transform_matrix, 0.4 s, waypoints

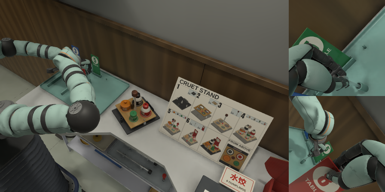R 438 -178 1093, 15 11 -98, 81 56 19, 0, tips 15 38 103, 18 49 106, 5 46 105. L 603 -32 889, -1 1 -100, -100 2 1, 1, tips 14 -32 105, 17 -46 105, 4 -45 105. Base. Camera -38 -855 1765, 56 37 -74, 55 -83 0
right matrix: -0.573 0.806 0.150 0.438 0.819 0.562 0.112 -0.178 0.006 0.188 -0.982 1.093; gripper: 0.000; thumb: 0.015 0.038 0.103; index: 0.018 0.049 0.106; middle: 0.005 0.046 0.105
left matrix: -0.016 -1.000 -0.008 0.603 -1.000 0.016 0.006 -0.032 -0.005 0.008 -1.000 0.889; gripper: 0.001; thumb: 0.014 -0.032 0.105; index: 0.017 -0.046 0.105; middle: 0.004 -0.045 0.105
base: 0.000 0.000 0.000

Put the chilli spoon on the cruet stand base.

right matrix: -0.567 0.809 0.153 0.439 0.824 0.557 0.104 -0.178 -0.001 0.185 -0.983 1.093; thumb: 0.015 0.053 0.095; index: 0.017 0.040 0.102; middle: 0.004 0.040 0.101
left matrix: -0.016 -1.000 -0.002 0.603 -1.000 0.016 -0.002 -0.032 0.002 0.002 -1.000 0.923; gripper: 0.000; thumb: 0.013 -0.044 0.101; index: 0.017 -0.042 0.104; middle: 0.004 -0.040 0.102
